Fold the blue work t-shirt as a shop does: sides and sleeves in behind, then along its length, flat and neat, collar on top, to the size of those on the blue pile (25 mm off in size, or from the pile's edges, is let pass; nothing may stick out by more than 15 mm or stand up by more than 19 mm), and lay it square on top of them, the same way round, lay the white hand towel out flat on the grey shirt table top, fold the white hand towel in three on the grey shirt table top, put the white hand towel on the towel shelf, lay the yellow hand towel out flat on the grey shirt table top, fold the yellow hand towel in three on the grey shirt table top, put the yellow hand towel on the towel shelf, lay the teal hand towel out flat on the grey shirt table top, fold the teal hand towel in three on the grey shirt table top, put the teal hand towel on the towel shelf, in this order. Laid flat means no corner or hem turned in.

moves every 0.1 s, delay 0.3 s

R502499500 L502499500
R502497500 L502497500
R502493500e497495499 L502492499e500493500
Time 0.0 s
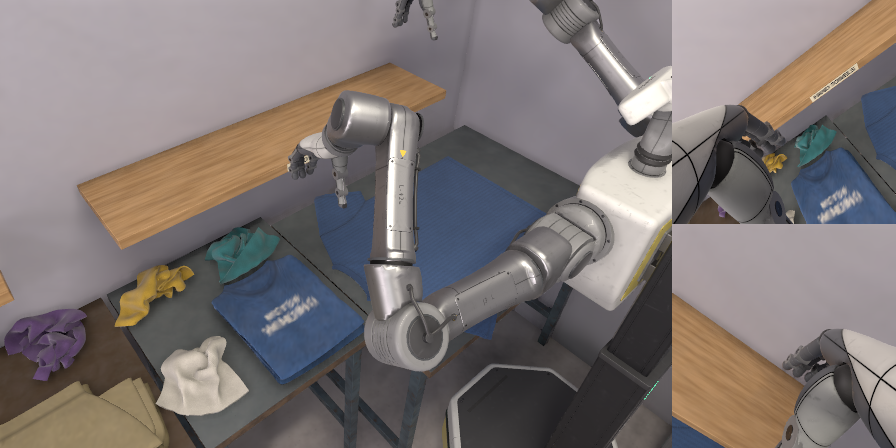C543 R552635583500600500438500578104t509490633i525612635m507613635r489613631e647622571 L496659452500600500562499422104t509510633i525388635m506387635r489387631e529669370

R502487499e498488500 L502486499e500487500
R503480499e498481500 L502480500e500480500
R503475500e497478498 L502475500e500475500
R503470500e496475496 L502470500e500471501
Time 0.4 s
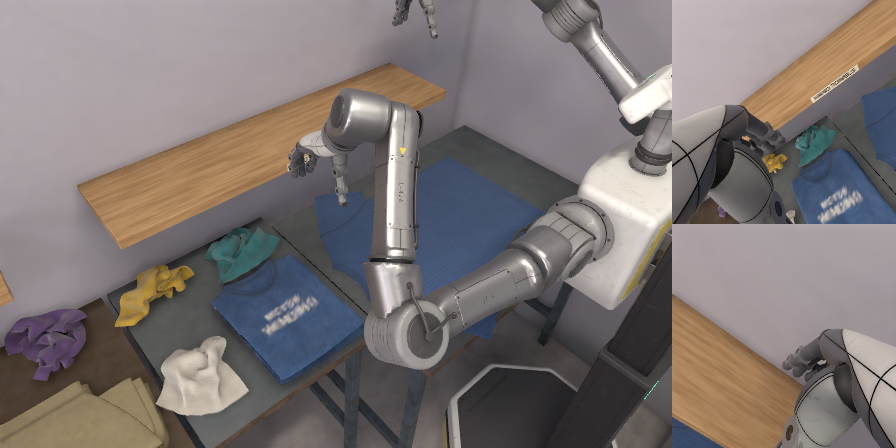C543 R552632583500600499438500578104t509490633i525612635m507613635r489613631e647619571 L496657452500600500563499422104t509510633i525388635m506387635r489387631e529666370

R502471500e496475496 L502471499e500471501
R502474499e497476497 L502473499e500473500
R502477499e497478498 L502476500e500476500
R502477500e497479498 L502476500e500476500
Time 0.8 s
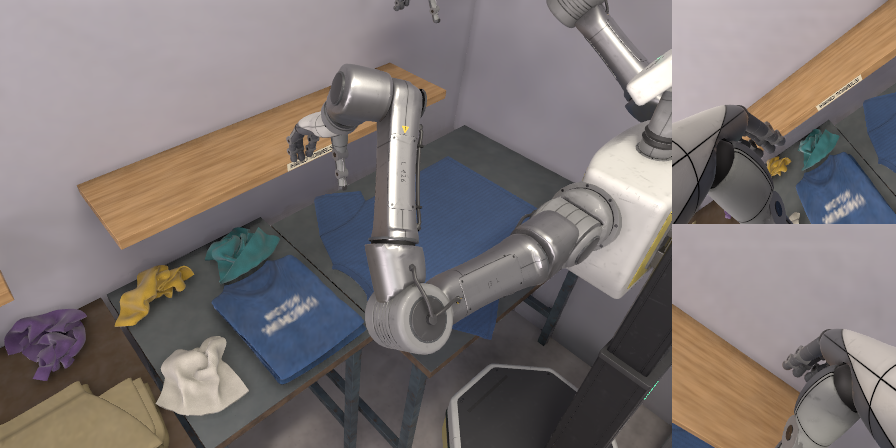C543 R552621583500600499438500578104t509490633i525612635m507613635r489613631e647609570 L496646452500600499563499422104t509510633i525388635m506387635r489387631e529655370

R502478500e497480499 L502478500e500478500
R502477500e497478499 L503477500e500477500
R502476499e497477498 L503476500e500476500
R503476499e498478499 L502476499e500476500
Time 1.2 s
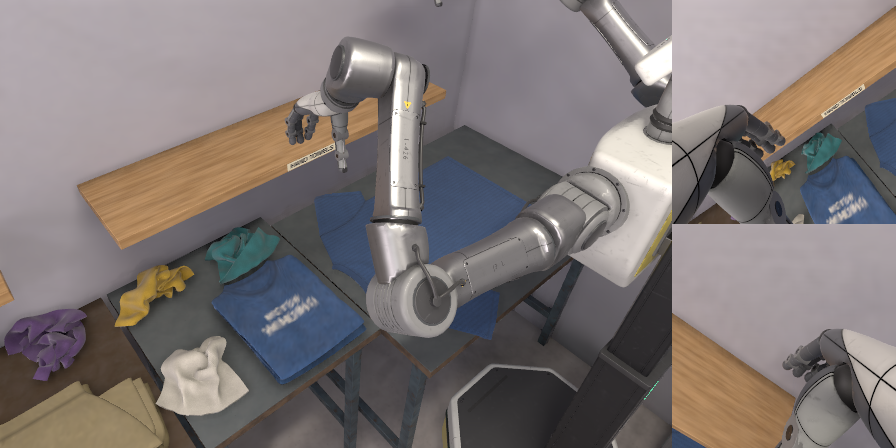C543 R552612583500600499438500578104t509490633i525612635m507613635r489613631e647600570 L496636452500600500563499422104t509510633i525388635m506387635r489387631e529646370

R503476499e497478499 L502476499e500476500
R502476500e497478498 L502475500e500476500
R502477500e497478498 L502476500e500476500
R502480500e498481500 L502480500e500480500
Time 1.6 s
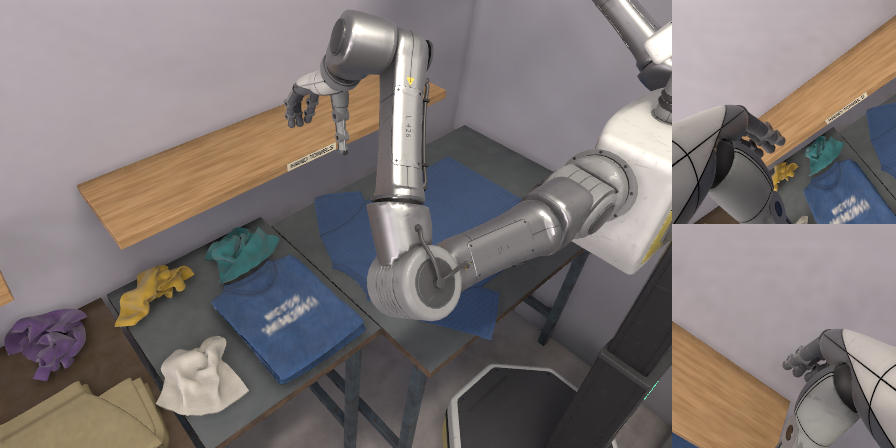C543 R552602583500600500438500578104t509490633i525612635m507613635r489613631e647590570 L496627452501600500563499422104t509510633i525388635m506387635r489387631e529637370

R503484500e499483502 L502485500e500484499
R503491500e498490502 L502491500
hold
R502499500
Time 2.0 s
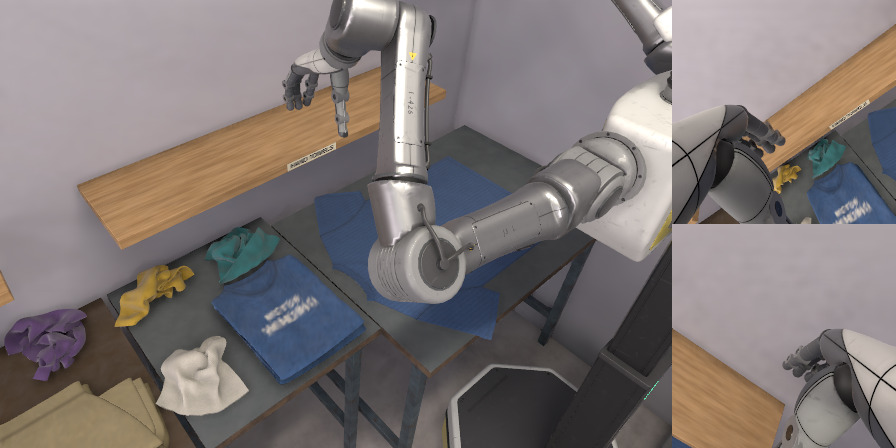C543 R552594583500600500438500578104t509490633i525612635m507613635r489613631e647582571 L496619452500600500563499422104t509510633i525388635m506387635r489387631e529628370

hold
hold
L503497499
B500503500
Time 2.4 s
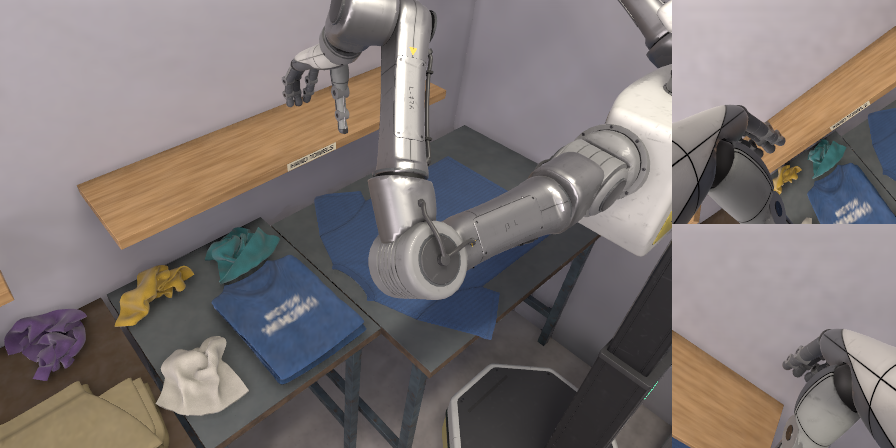C543 R552594583500600499438500578104t509490633i525612635m507613635r489613631e647581571 L496618452501600499563499422104t509510633i525388635m506387635r489387631e529628370

B500513500
B500526499
B500538499
B500546499
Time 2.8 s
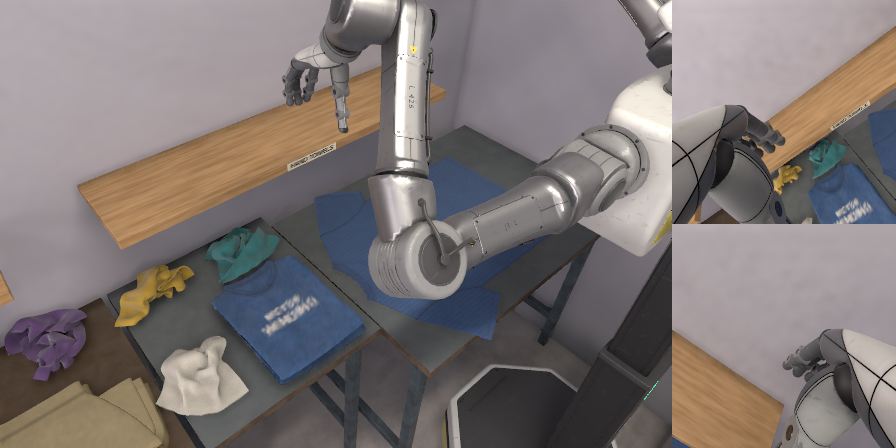C543 R552594582500600499438500578104t509490633i525612635m507613635r489613631e646581570 L496617451500600499563499422104t509510633i525388635m506387635r489387631e528628369

B500550500
B500547500
L504498501 B500540499
B500528499
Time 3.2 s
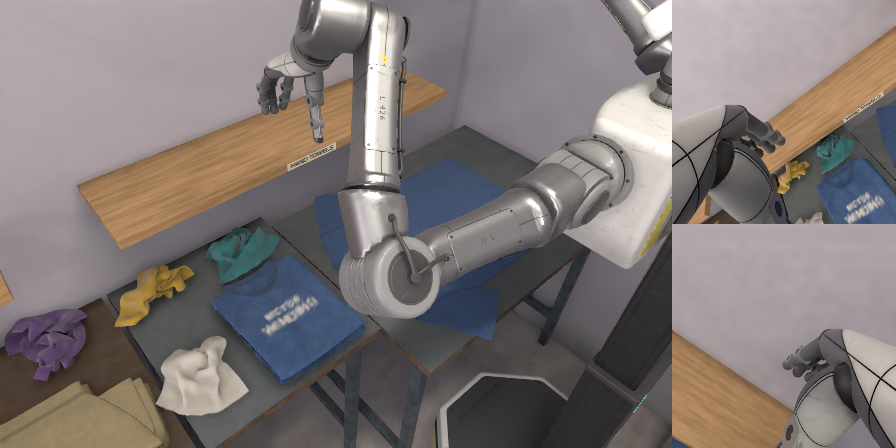C543 R537594570500600499438500578104t509490633i525612635m507613635r489613631e632581559 L481618440501600500562499422104t509510633i525388635m506387635r489387631e514628358

B500514500
hold
hold
hold
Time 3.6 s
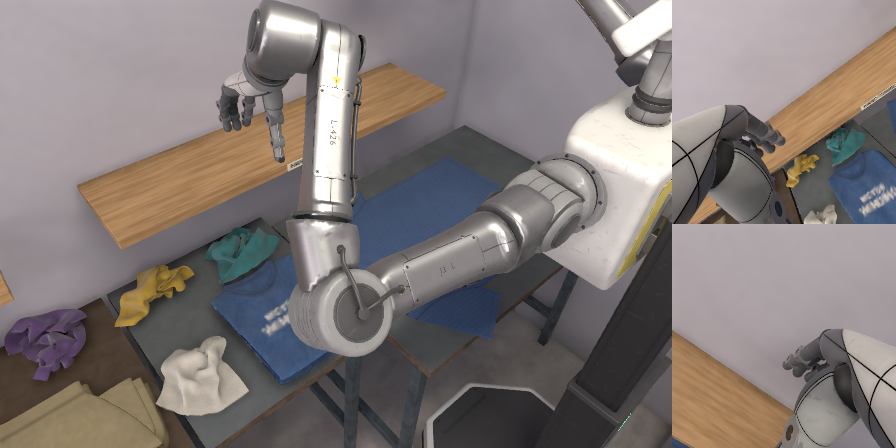C543 R527594562500600500438500578104t509490633i525612635m507613635r489613631e624581552 L471618432501600500562499422104t509510633i525388635m506387635r489387631e504627350

hold
hold
hold
hold
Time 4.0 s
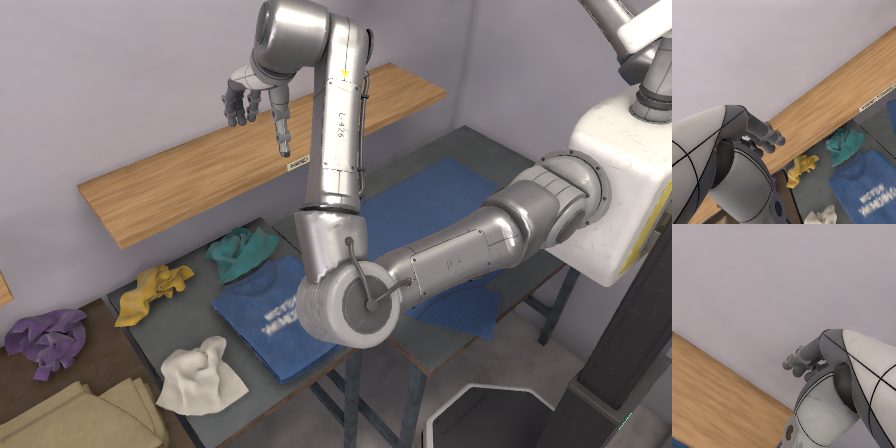C543 R529594564500600499438500578104t509490633i525612635m507613635r489613631e623581551 L472618433500600499562499422104t509510633i525388635m506387635r489387631e504628350

hold
hold
hold
hold
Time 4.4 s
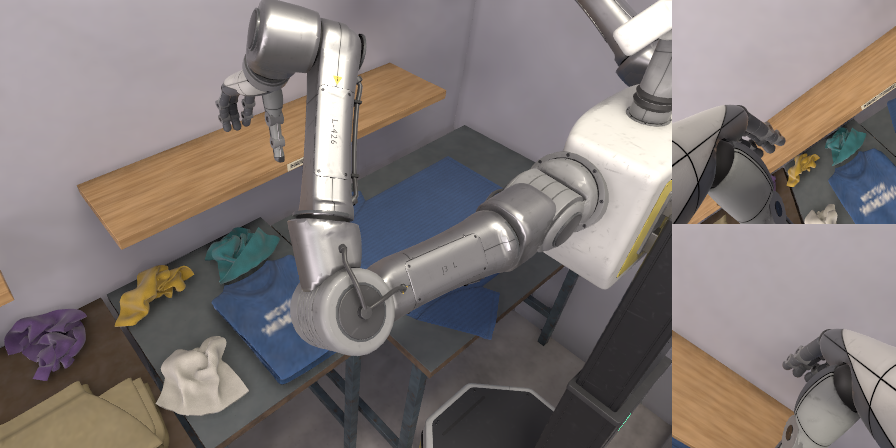C543 R528594563500600500438500578104t509490633i525612635m507613635r489613631e623581551 L471618432501600500562499422104t509510633i525388635m506387635r489387631e504627350

R498502496499500501500
R495506493496499503500
R492511489492498506500
R489515485487498510500e499516510
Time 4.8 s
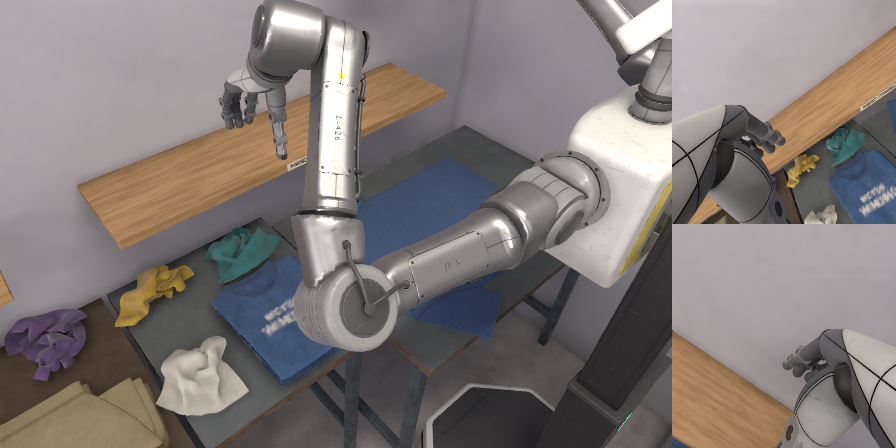C543 R528594563500600499438501578104t509490633i525612635m507613635r489613631e623581551 L472618432501600500562499422104t509510633i525388635m506387635r489387631e504628350

R486519478482497512500e500521513
R484519471477498514500e500527515
R483518464471499516500e501534517
R484514459463500518500e503540520
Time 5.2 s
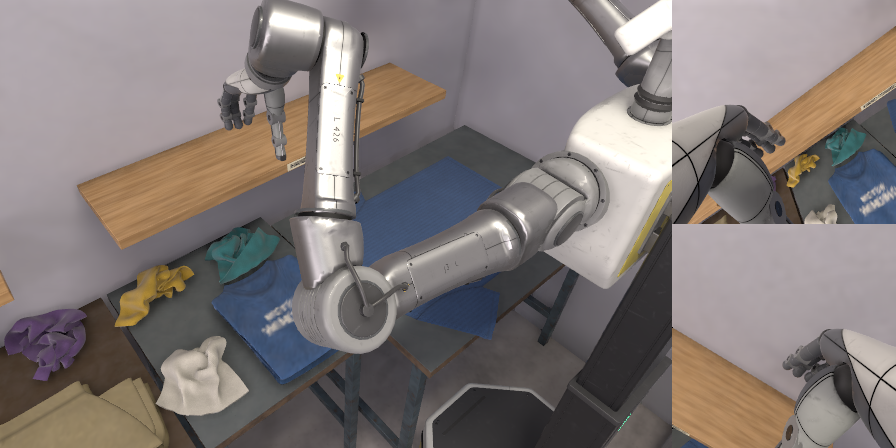C543 R522600556488598482435506576104t509490633i525612635m506613635r489613631e624587556 L472618433500600500562499422104t509510633i525388635m506387635r489387631e504627350

R487505456455501519500e506545521
R492492456448504518500e508547520
R497476462444507517500e509544517
R501461471441510515500e511538515
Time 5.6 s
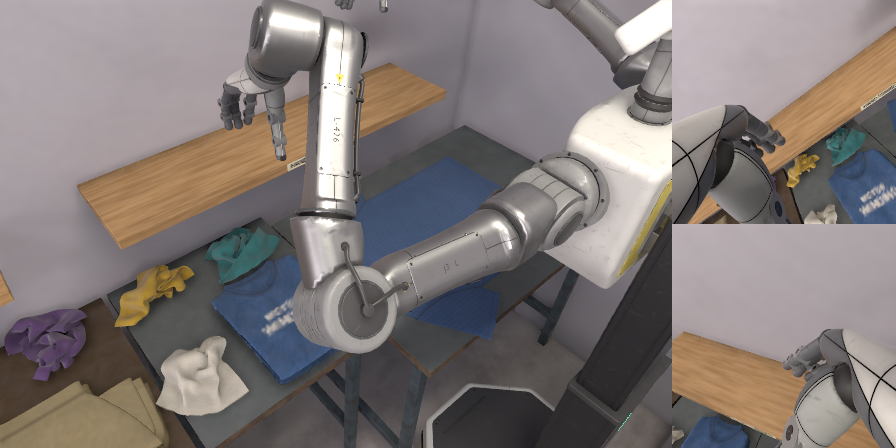C543 R513604538467573440431525568104t509490633i525612635m506613635r489613631e626602563 L471618432501600500562499422104t509510633i525388635m506387635r489387631e504628350

R504450481439511512500e510532511
R507444491436510509500e510528509
R510445505432508506500e510527508
R514448520428506503500e511527508
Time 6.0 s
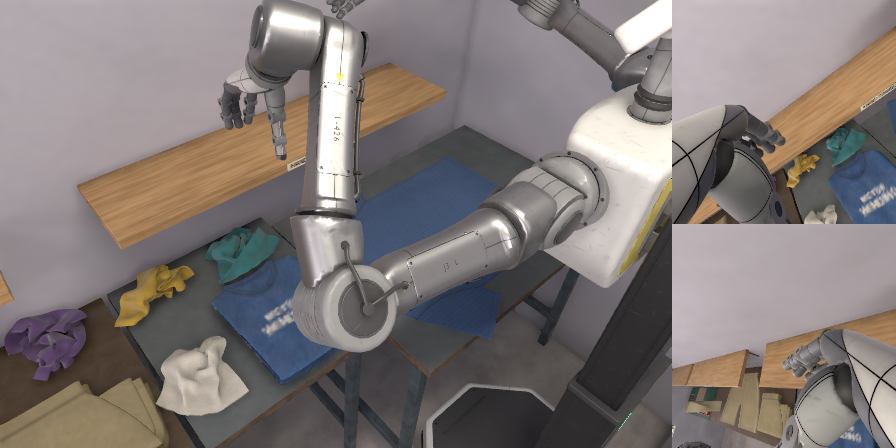C543 R511587524448502414430557544104t509490633i525612635m506613635r489613631e631616570 L472618433500600500562499422104t509510633i525388635m506387635r489387631e504628350

R518458534424504501500e512528507
R520470546421502499500e512529506
R519486556419500498500
R519502561419498498500
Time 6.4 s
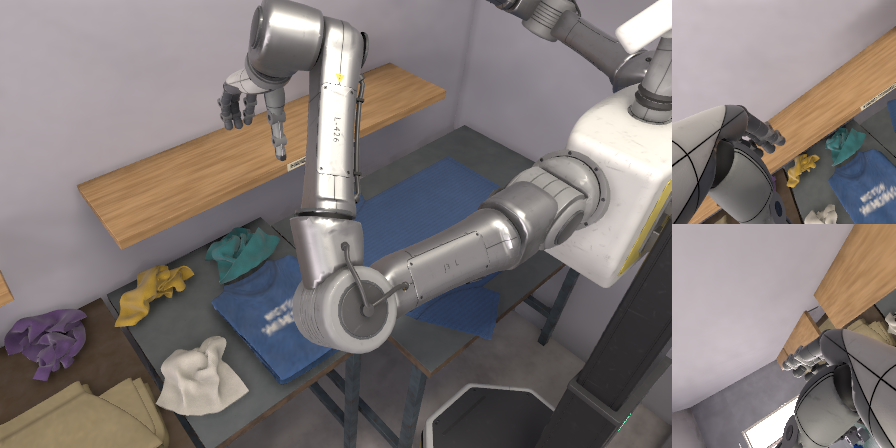C543 R515564533442431457429569484104t509490633i525612635m506613635r489613631e637624573 L471618432501600500562499422104t509510633i525388635m506387635r489387631e504628350

R518521562419498498500
R518538560420499499500
R518553554421501499500e513529502
R520566547424503500500e515525502
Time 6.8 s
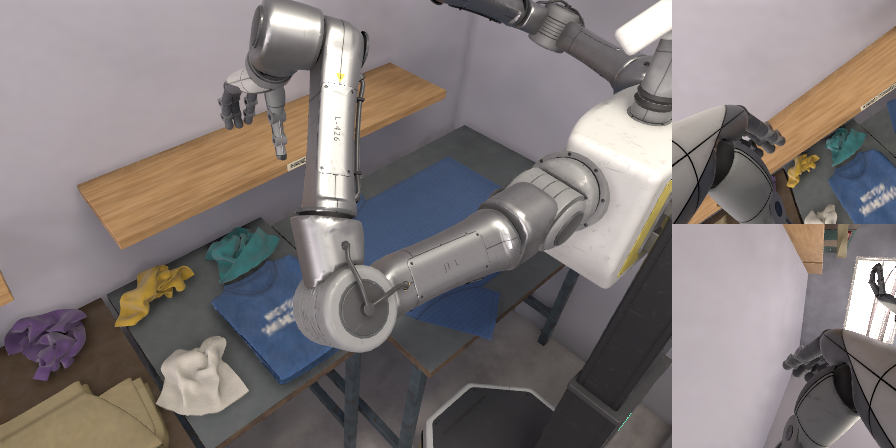C543 R522564561439433542432517429104t509490633i525612635m506613635r489613631e644633576 L472618433501600500562499422104t509510633i525388635m506387635r489387631e504628350

R524575541427507500500e517522502
R535585540428511499500e524525502
R551592543431516497500e537526502
R568592546439520495500e551526502
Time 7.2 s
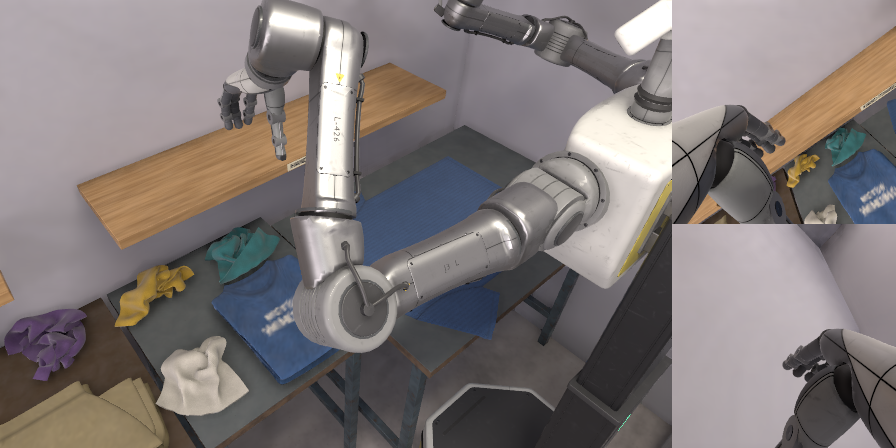C543 R529593582441506580430446453104t509490633i525612635m506613635r489613631e651644577 L472618433501600500562499422104t509510633i525388635m506387635r489387631e504628350

R579586543449520492500e558523500
R583578533456519490500e559519497
R580568520463518489500e554514494
R575559508468518488500e547511492
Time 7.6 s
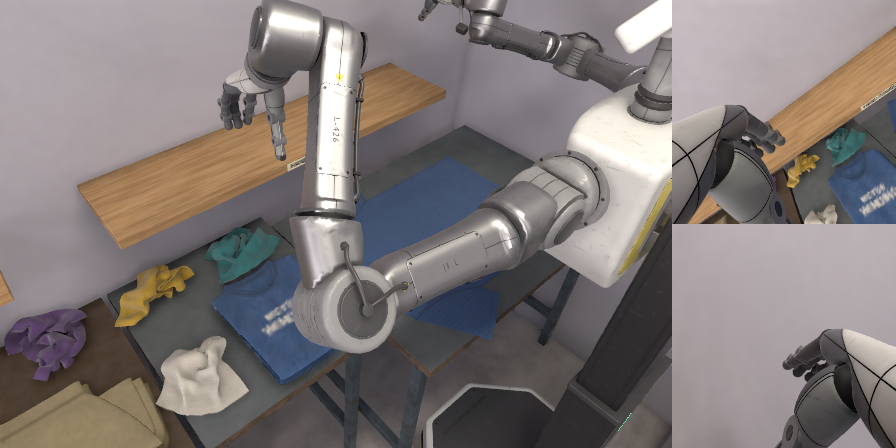C543 R555633599460572557425439524104t509490633i525612635m506613635r489613631e671655577 L472618433501600500562499422104t509510633i525388635m506387635r489387631e504628350

R567550500473516488500e540507491
R560542495477513488500e534504491
R553534492481511488500e529502492
R544526491485509490500e522501494
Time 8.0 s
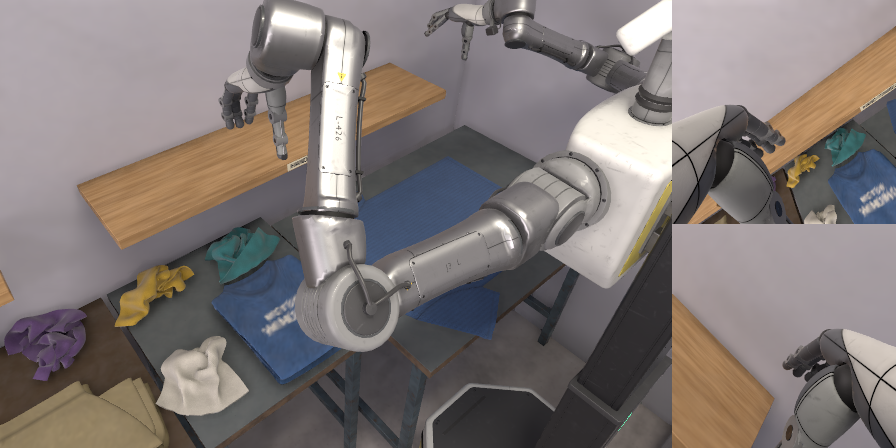C543 R586659602482595524429470564104t509490633i525612635m506613635r489613631e692660574 L472618433500600500562499422104t509510633i525388635m506387635r489387631e504628350

R534519492489507492500e516500495
R525513493492505494500e511499497
R515506495496503496500e505499498
R507502497498501497500
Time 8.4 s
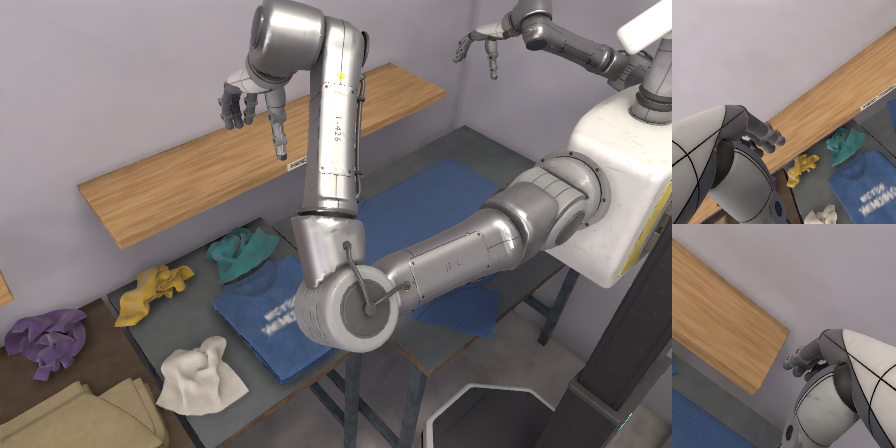C543 R604671598496600504436495576104t509490633i525612635m506613635r489613631e703662570 L472618433501600500562499422104t509510633i525388635m506387635r489387631e504628350

hold
hold
hold
hold
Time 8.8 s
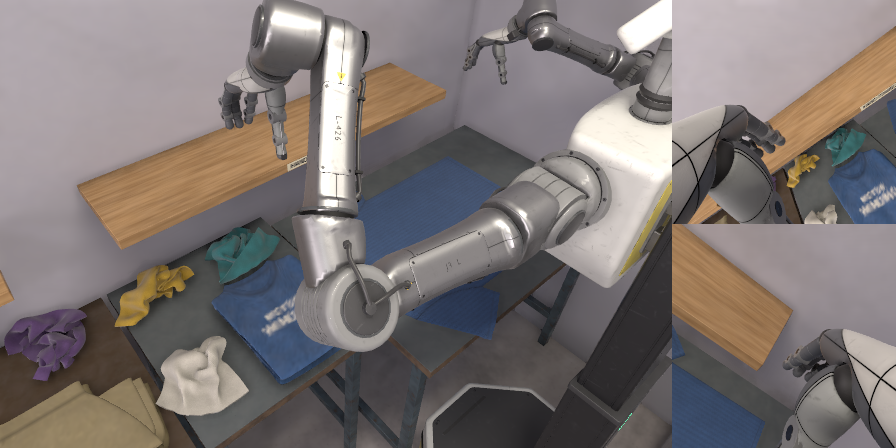C543 R608673597500600500438500578104t509490633i525612635m506613635r489613631e705661570 L472618433500600500562499422104t509510633i525388635m506387635r489387631e504628350

hold
R502499499
R503499499
hold
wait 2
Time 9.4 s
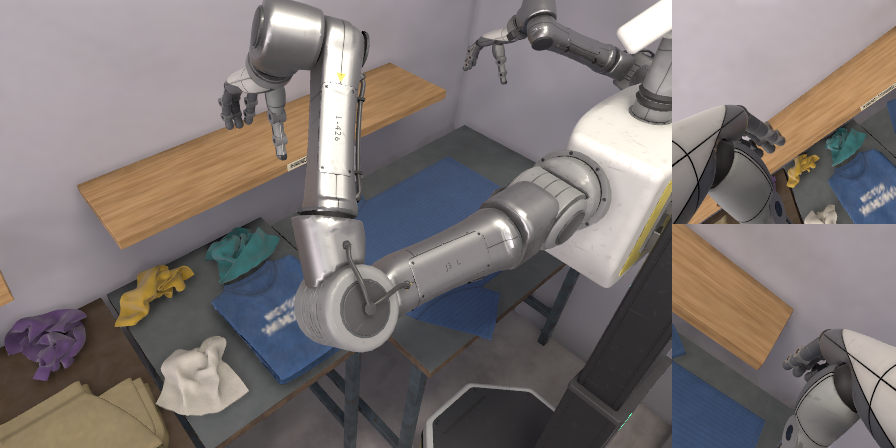C543 R608673597500600500438500578104t509490633i525612635m506613635r489613631e705661570 L472618433500600499562499422104t509510633i525388635m506387635r489387631e504628350

R502500500 L501501501
R502501500 L501503502
R504503500 L500507505
R505505500r500499500 L499511507t500499500r500501500
R507507501t500501500i500499500m500499500 L498515511i500501500m500501500
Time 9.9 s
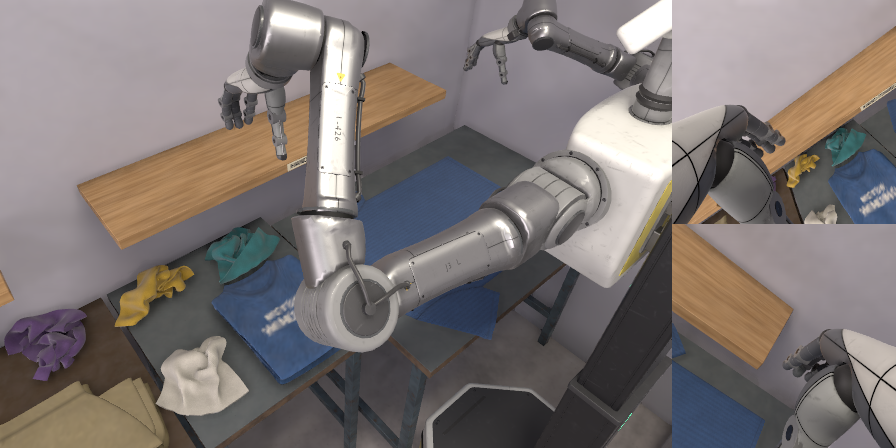C543 R609673597500600500438501578104t509490633i525612635m506613635r489613631e705661569 L472618433500600499562499422104t509510633i525388635m506387635r489387631e504628350

R509509502m500498500r500498500 L497518514r500501500
R511512502i500499500r500499500 L497522518
R511514502t500501500i500499500m500498500r500499500 L498526520t500499500i500501500m500501500r500501500
R513516501r500499500 L497531522m500501500
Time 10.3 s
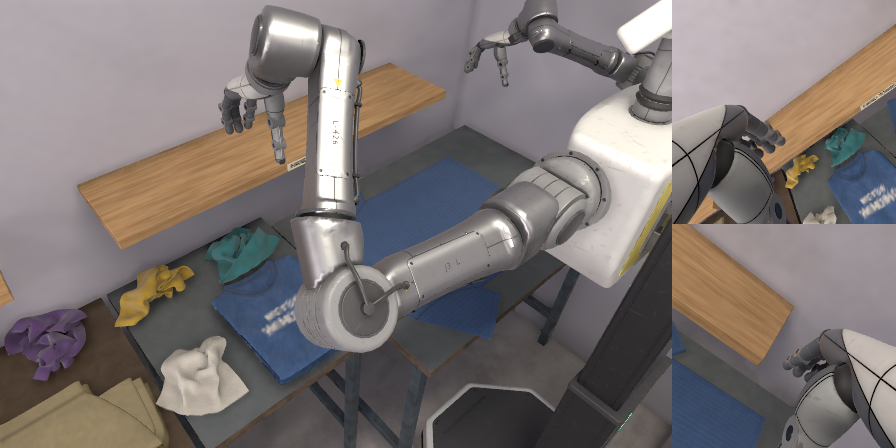C543 R610675597500600499438501578104t509491633i525611635m506612635r489612631e708662568 L470624437501600499562499422104t509509633i525389635m506388635r489388631e504629351

R514518501t500502500i500498500m500498500r500498500 L497535524i500501501m500502500r500502500
R515521501 L499540526
R517523501t500502500i500498500m500498500 L501543528t500499500i500502500
R518524501r500498500 L504544527m500501500r500501500
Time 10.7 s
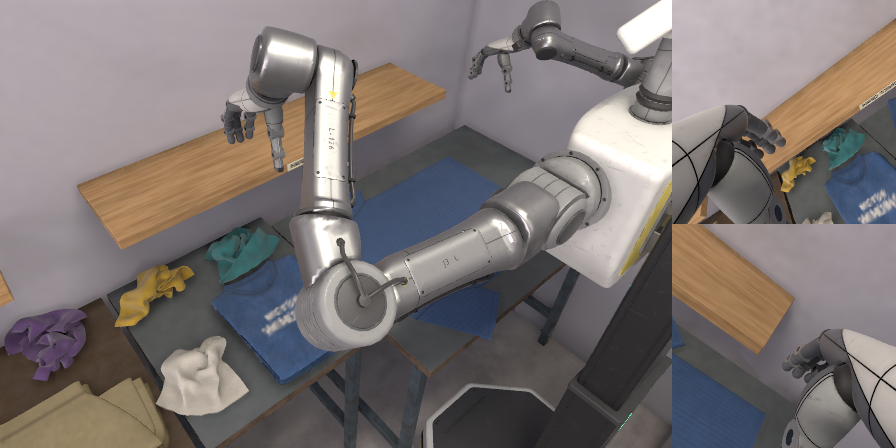C543 R615682598500600499437500578102t509492633i525610635m506610635r489611631e714665564 L468636446501600499562499422102t509508633i525390635m506389635r489389631e504628351

R519524500t500502500i500498500m500498500 L505542526t500498501m500502500r500502500
R518524499r500498500 L508541523i500501500
R517522498t500502500i500498500m500498500r500498500 L511540520t500497500i500502500
R517522497m500498500r500498500 L515542516t500497500r500501500
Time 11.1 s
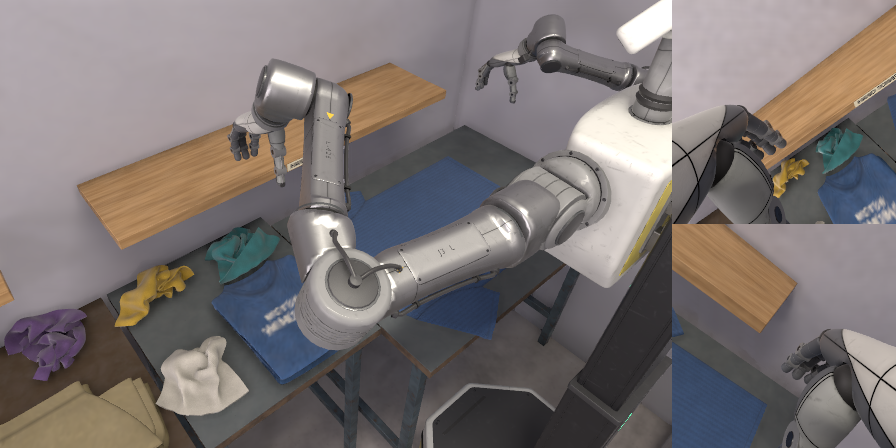C543 R621691599500600500437500578097t509494633i525607635m506608635r489608631e721669559 L469653457501600498562498422099t509507633i525392635m506391635r489390631e502626353

R518522496t500502500i500498500 L518543514t500491501i500505501m500503500r500503500
R518522495m500498500r500498500 L521543512t500499500i500501500
R517522495t500502500i500498500r500498500 L523543513t500496500i500503500m500501500r500503500
R516522495m500498500r500498500 L525543513t500489501i500507501m500503501
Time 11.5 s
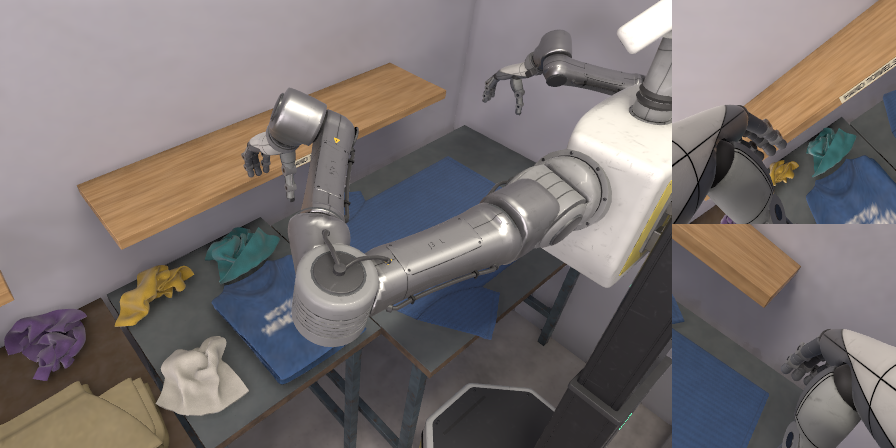C543 R628701598500600499437500578092t510497633i525605635m506606635r489606631e729672552 L473670465501600499562499422094t510503634i525394635m506392635r489392631e500634357

R515523495t500502500i500498500r500498500 L527543514t500501499i500501500m500503500r500502500
R515523495m500498500r500498500 L529544514t499501500i500500499m500502500
R516523494t500502500i500498500r500498500 L531544514t499496500i500503500m500502500r500503500
R516522494m500498500 L531541512t500501500i500501500m500502500r500502500
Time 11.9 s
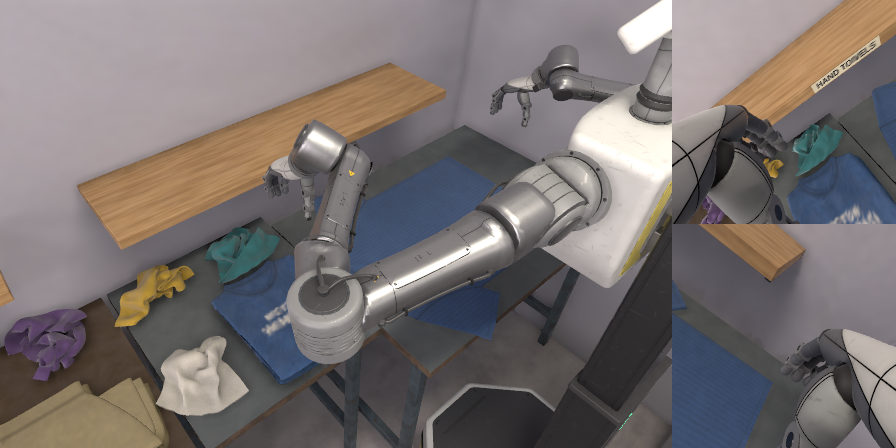C543 R635710596500600499437500578088t510499633i524602635m506604635r489604631e734675546 L482688471500600499562499422080t511494635i525400636m506396636r489396631e498651362

R517522494t500502500i500498500r500498500 L531538511t499498500i500502501r500503500
R517521493m500498500 L531537512t499505499i500499500
R517520491t500502500r500498500 L531537512t500500499i500501499m500503500r500502500
R517520489m500498500 L533536511t500495500i500502500m500502500
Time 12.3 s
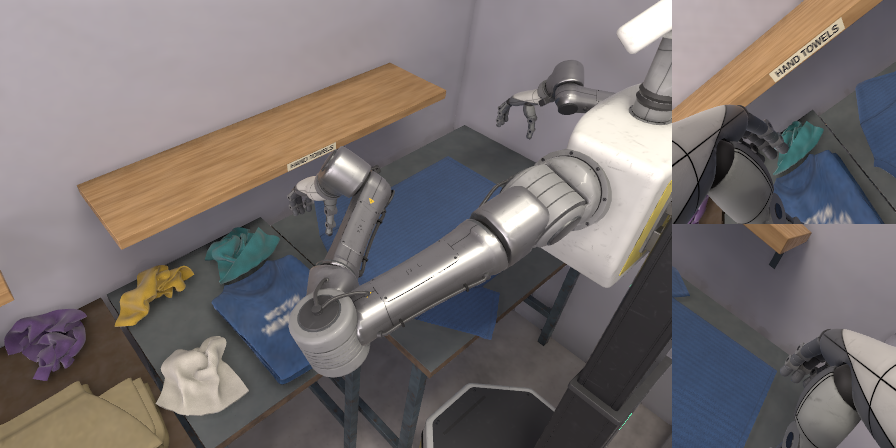C543 R641720594500600499437500578084t511501634i524600635m506601635r489602631e739677539 L494706476500600499562499422080t511496635i525401636m506399636r489398631e501669369

R517519488t500502500i500498500r500498500 L535534508500501500500t500501500i500498500m500501500r500502500
R517519488t500504500i500497500 L537532504500502500500t500500499i500501500m500502500r500502500
R517520487t500502500m500498500r500498500 L540531501500502500500t500497500i500502500r500503500
R517521486 L542530499500502500500t501483500i500509500m500505500
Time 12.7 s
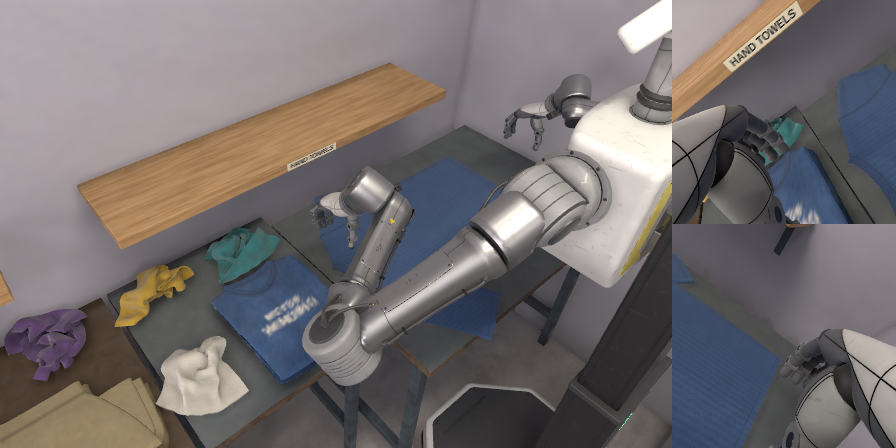C543 R648729591500600499438500578080t511503634i524599635m506599635r489600631e745679531 L508721481500600499562499422077t511494634i525402636m506401636r489401631e507686375

R517521486t500501500i500499500r500498500 L544529498500502500500t500499500i500501500m500502500r500503500e523529504
R517520487m500498500 L546528496500502500500t500502500e524527503
R517519487t500502500i500498500r500498500 L547527495500502500500t499505500i500500499m500502500r500502500
R517519487t500504500i500497500m500499500 L548526493500502499500
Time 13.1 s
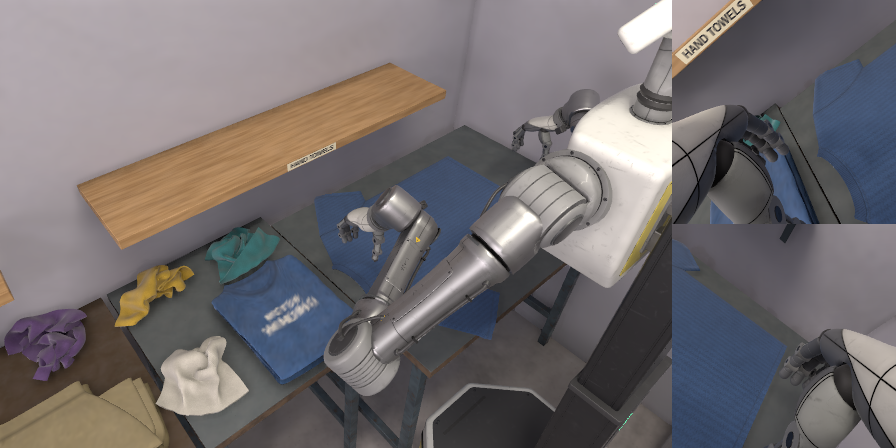C543 R654737586500600499437500578076t511505634i524596635m506598635r489597631e749682523 L524734482500600499560500420064t512486634i525407636m506405636r489404631e516699377

R516519487t500502500m500498500r500498500 L549525491500503499500i500499500r500502500
R516519487t500503500m500499500 L548524490t500498500i500502501m500502500r500502500
R515519485i501498500m500499500r500498500 L547523489500502500500t500497500i500504501r500503500e530518496
R514519484t500501500i501499500r500498500 L544522487500503500500t501485499i500511500m500504500
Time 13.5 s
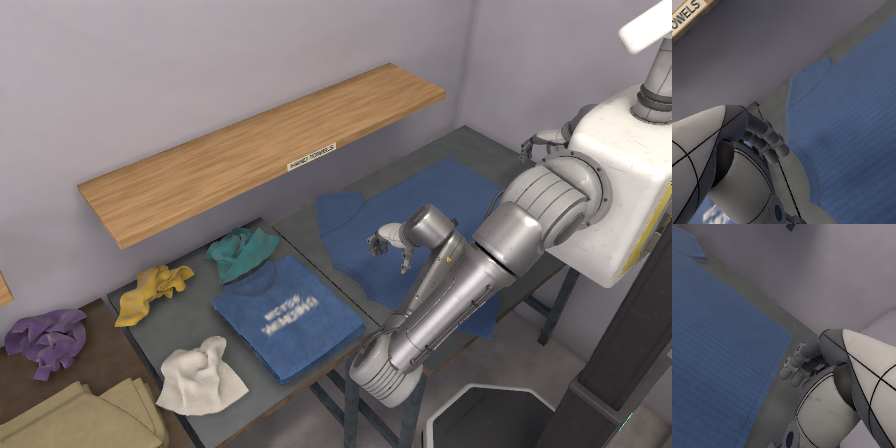C543 R661746581500600499437500578071t512508634i524594635m506596635r489595631e752683514 L544745480500600500558500419069t512491634i525407635m506406636r489406631e528710377

R514518484t500506500i500496500m500498500r500496500 L541520485500504499500t500500499i500500499m500503500r500503500
R514518484t500502500i500498500m500499500r500499500 L540519482500504499500t500501500i500500499
R515518484t500502500i500497500m500496500r500497500 L541517481500504499500t499503500i500499500m500502500r500502500e524506487
R514517485m500495500 L541516481500504500500e522505488
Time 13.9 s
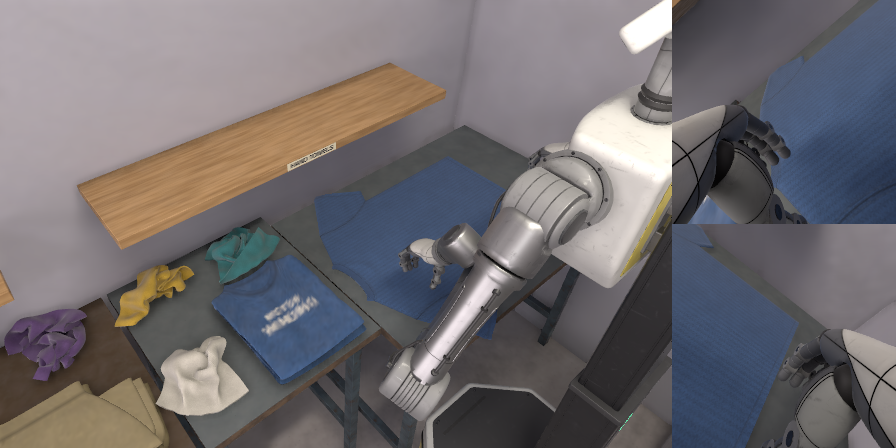C543 R667754575500600499437500578067t512510634i525592635m506595635r489593631e755685505 L562755476499600499555500416055t513483634i525413636m506410636r489409631e541716374

R512515487t500502500i500497500m500495500r500497500 L538514482500504500500i500502500m500502500r500501500e520504489
R510513488t500504500m501500500 L533513483500503499500t500497500i500502500r500501500e518502488
R509511489t501510500i499494500m500499500r500498500 L529512483500503499500t500492499i500504499m500503499r500502500e516501488
R509508490t500499500i500499500 L524510485t500499500i500501500m500501500e514500490
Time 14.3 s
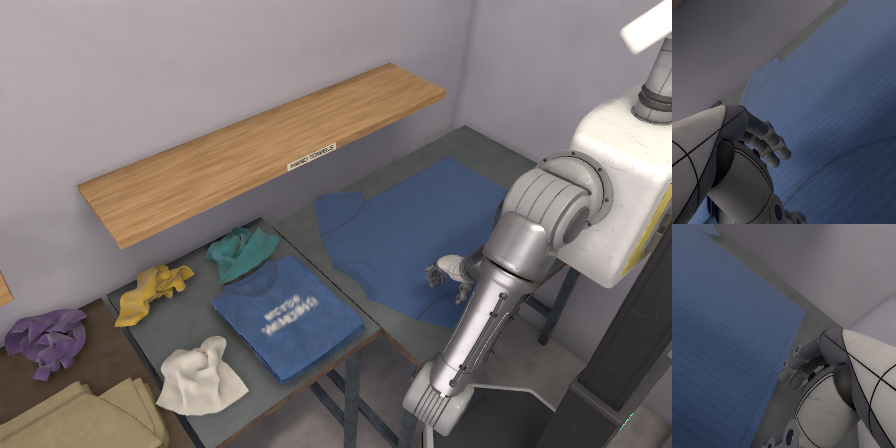C543 R673761569500600500437500578060t512513634i525589635m506590635r489589631e756686497 L579761468499600500550500413058t513486634i525412635m506412636r489411631e550718369

R507506491t500504500i500497500m500496500r500498500 L521508488500502499500t500501500
R505505492t499497500i500501500m500497500 L517506491500502499500
R503505494i500501500 L513505492
R502503496 L508504494500501500500
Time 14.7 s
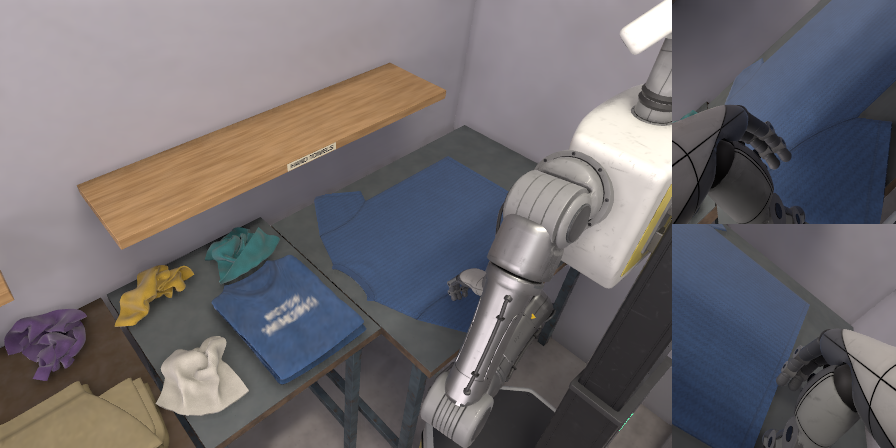C543 R677766565500600500438500578053t513518634i525585635m506588635r489587631e757686492 L591766462499600500547500412052t513482634i525414635m506414635r489413631e556719365

R501501497 L505502496m500501500
hold
hold
hold
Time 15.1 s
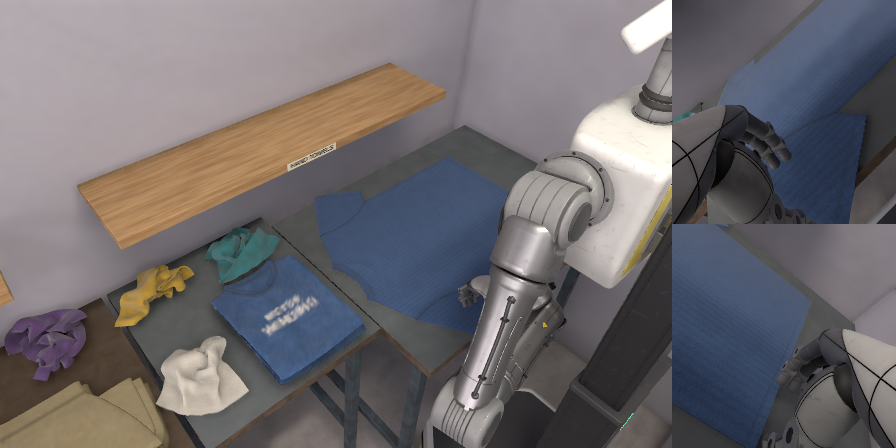C543 R679768563500600500437500578053t513516634i525585635m506586635r489586631e757687490 L596768460500600500545500411054t513484634i525414635m506414636r489413631e559719363

hold
R499499499
R497499499
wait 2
L499499499
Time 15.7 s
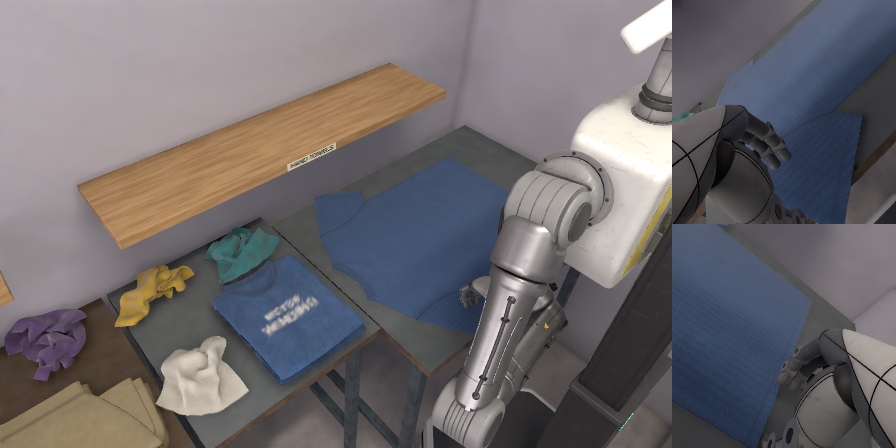C543 R679768563500600499438500578053t513516634i525585635m506586635r489586631e757687490 L596768459500600500545500411053t513484634i525414635m506414636r489413631e559719363

hold
L499500499
R499501499 L500501498501500501500
R499503499t500501500i500499500m500499500r500499500 L501502498502499501500t500501500m500499500
R499505499t500503500i500498500 L504505498504498502500
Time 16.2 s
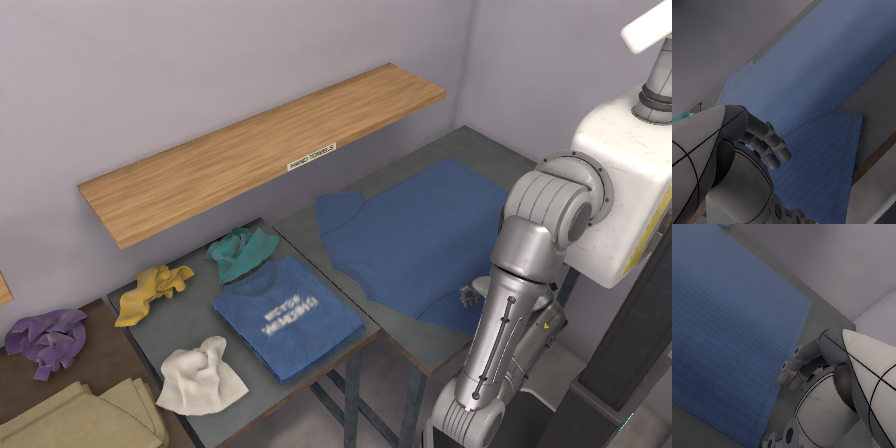C543 R678768563500600499438500578053t513516634i525585635m506586635r489586631e757687490 L596768459500600500545500411053t513484634i525414635m506414636r489413631e559719363

R499507500t500501500i500499500 L507508498507496504500
R500509500t500502500i500499500m500499500r500498500 L508510496509495506500e512501494
R500510501t500508499i500496499m500497499r500496500 L508512495510495506500t500501500i500499500r500499500
R500511500t500502500i500498500m500497500r500498500 L506513495510495506500
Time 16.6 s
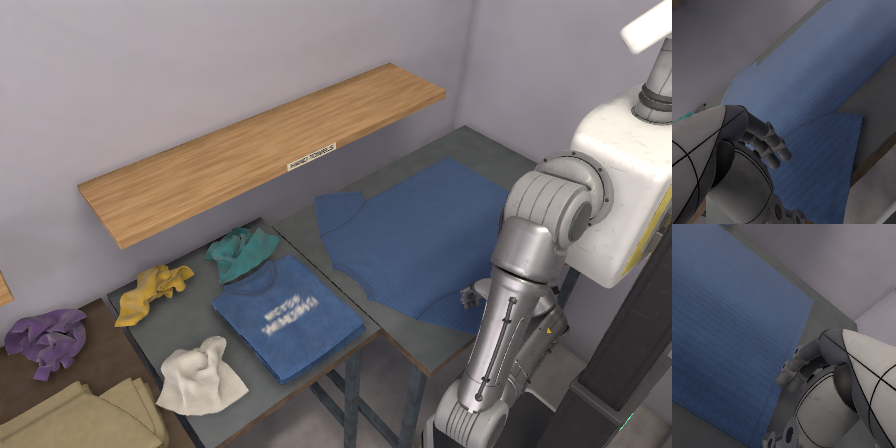C543 R678770563500600499438501578051t513518634i525584635m506585635r489586631e756689490 L597770459496600505548506412054t513484634i525414635m506414636r489413631e562718361

R499511500t500504500i500498500r500497500 L507513495510495506500m500499500
R499510499t500511498i500493499m500496499 L506513495510495507500
R499509499t500501500i500498500m500498500 L505513496510495506500t500501500i500499500r500499500e506504506
R499509500t500499500r500498500 L503508497507496504500e500503508
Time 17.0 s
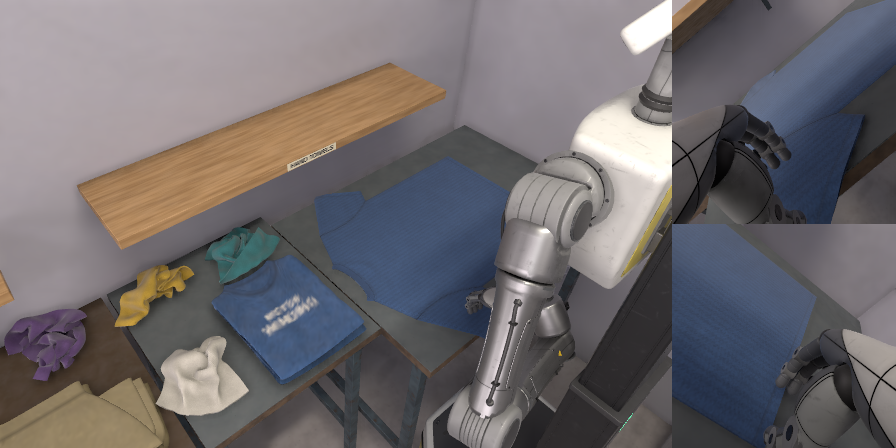C543 R678775563500600499438500578044t514522634i525582635m506582635r489582631e754691490 L600775458486597518553523418056t513485634i525413635m506413636r489413631e567719359

R500509500t499502500i500499500m500498500 L500503499e498502505
R500505500t499497501i500502501m500501501
R500502499i500500501m500499501
Rm500499500
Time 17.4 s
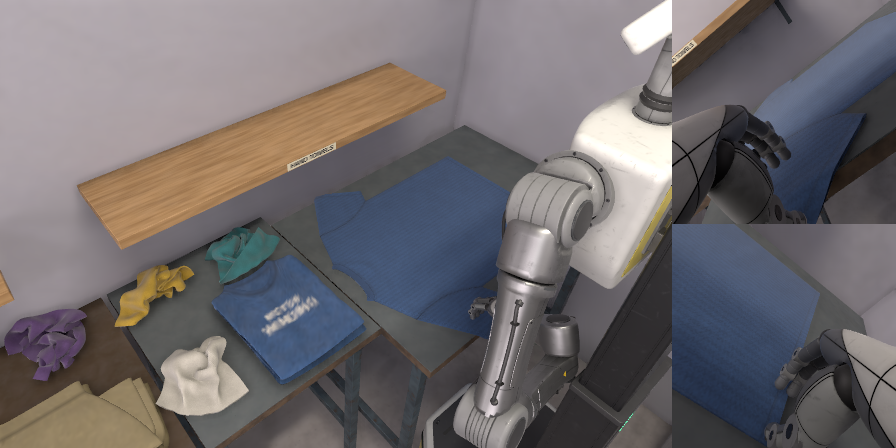C543 R678779564500600499437500578037t515526633i525579635m506580635r489580631e753694489 L601778457479594527555534424057t513486634i525412635m506413636r489412631e568720361

Rt500499500
hold
Le490502508
Le480505518
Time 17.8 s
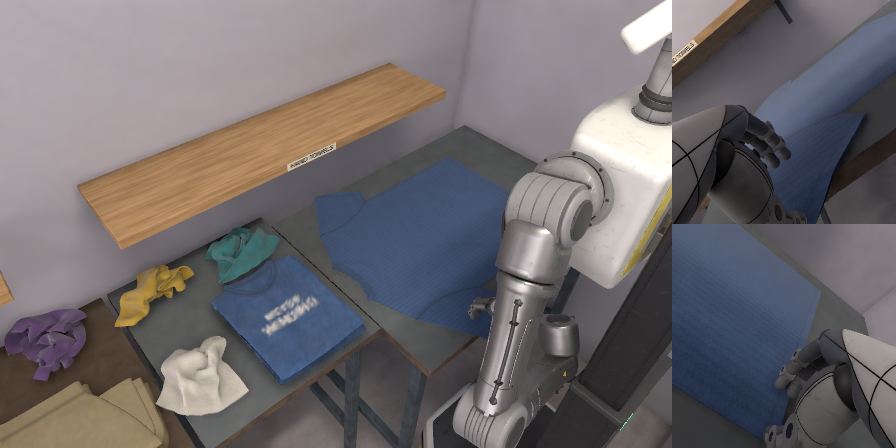C543 R678779563500600499437500578040t514523634i525579636m506578635r489579631e752694489 L601778457479594527555534424057t513486634i525412635m506413636r489412631e568720361

Le474506525
Le475505527
L499501499500501500500e482503521
R499500499 L500503499e491501510
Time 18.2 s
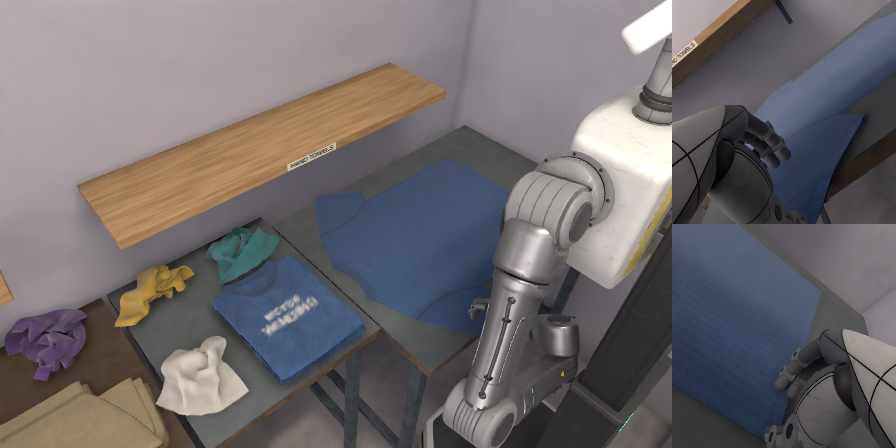C543 R678779563500600499438500578039t514523634i525579636m506578635r489579631e752694489 L601778457479594527555534424057t513486634i525412635m506413636r489412631e562722367

R499502499 L501506498501502501500
R499503498 L501507498502504501500
R499503498 L501508499502505501500
R499503499 L500508500502505501500
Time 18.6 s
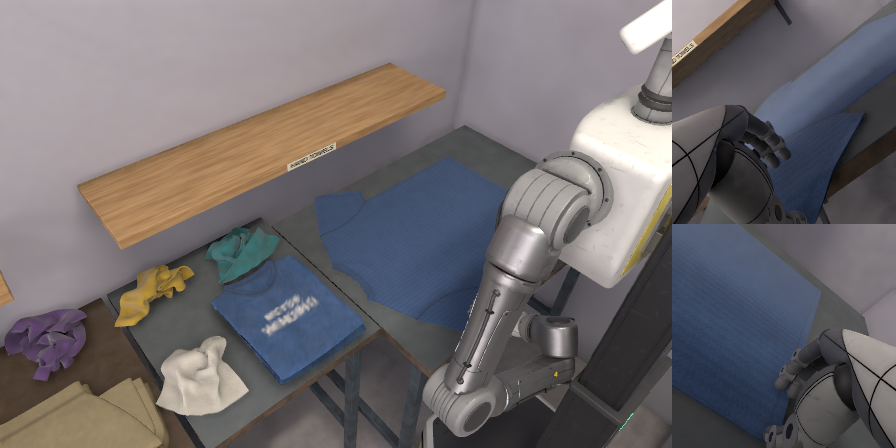C543 R678780563500600499438500578039t514523634i525579636m506578635r489579631e752694489 L601779457479594528554535423057t513486634i525412635m506413636r489412631e557722373

R499504500 L501509500503505501500
R499504500 L501509499503505501500
R500504500 L501508498503505501500
R500504499 L501508498502505501500
